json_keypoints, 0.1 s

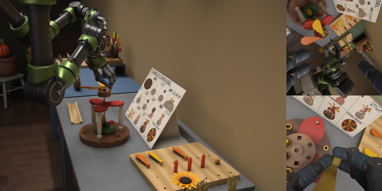R 453 -133 275, 37 -31 -87, 7 -93 36, 2, tips 0 -10 145, 12 6 145, -12 12 147. L 623 129 449, -31 -72 -62, 49 -68 55, 70, tips 0 44 145, 12 -43 146, -12 -43 146. Base. Camera -493 -1123 685, 73 61 -32, 65 -76 3
{"right": {"points": [408.7, -94.9, 379.4, 452.7, -122.3, 270.6, 454.3, -142.8, 278.6], "thumb": [0.0, -10.3, 144.9], "index": [11.5, 6.2, 144.7], "middle": [-11.5, 11.5, 147.0]}, "left": {"points": [660.1, 216.0, 523.1, 644.9, 98.7, 473.8, 600.6, 159.5, 424.6], "thumb": [0.0, 44.1, 145.1], "index": [11.5, -43.1, 146.0], "middle": [-11.5, -42.8, 146.2]}, "base": [0.0, 0.0, 0.000]}

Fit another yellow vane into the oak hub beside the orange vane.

{"right": {"points": [399.4, -65.6, 388.2, 447.6, -84.5, 279.5, 452.4, -102.6, 286.6], "thumb": [0.0, -5.6, 142.8], "index": [11.5, 6.1, 144.7], "middle": [-11.5, 2.7, 143.8]}, "left": {"points": [659.9, 216.0, 523.2, 644.8, 98.6, 474.0, 600.4, 159.7, 424.6], "thumb": [0.0, 44.6, 145.1], "middle": [-11.5, -42.5, 146.2]}}
